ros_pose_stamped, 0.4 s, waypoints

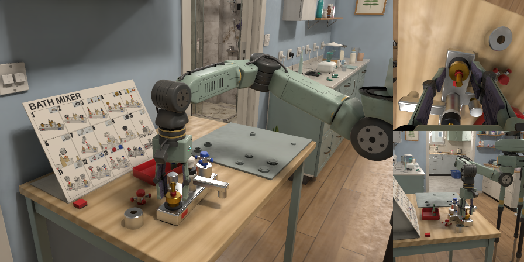R 688 222 76, 0 0 -100, 100 8 0, 48. Base. Camera 366 866 495, 35 -87 -34, -93 -38 0
pose: {position: {x: 0.6883, y: 0.2216, z: 0.0758}, orientation: {x: 0.677, y: 0.736, z: 0.000, w: 0.001}}
gripper: {position: 0.0482}
base: {forward: 0.0000, left: 0.0000, turn_left: 0.000}

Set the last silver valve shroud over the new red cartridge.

pose: {position: {x: 0.6995, y: 0.2317, z: 0.1321}, orientation: {x: 0.676, y: 0.736, z: 0.000, w: 0.001}}
gripper: {position: 0.0652}
